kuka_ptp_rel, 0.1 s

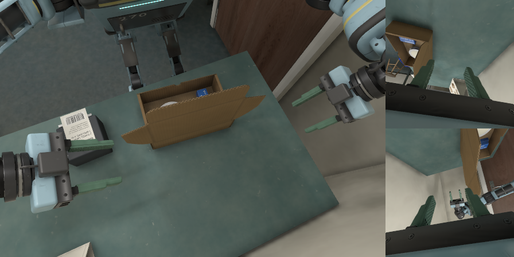R joints 143 37 -90 59 -33 82 -63, 630 -174 313, 0 82 -57, -100 0 0, 60. L joints 140 40 -89 57 -54 95 -66, 633 270 237, -1 -54 -84, 100 0 -1, 60. Torso joints 310. Base. Camera 746 -74 738, -30 14 -94, 30 95 5

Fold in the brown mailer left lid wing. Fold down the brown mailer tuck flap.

R: PTP_REL {A1 -0.13, A2 -0.14, A3 0.00, A4 -0.41, A5 0.04, A6 0.18, A7 -0.21}
L: PTP_REL {A1 -0.06, A2 -0.27, A3 -0.04, A4 -0.37, A5 -0.02, A6 0.05, A7 -0.11}
SET_base({forward -18.9, left 2.3, turn_left 0.01})
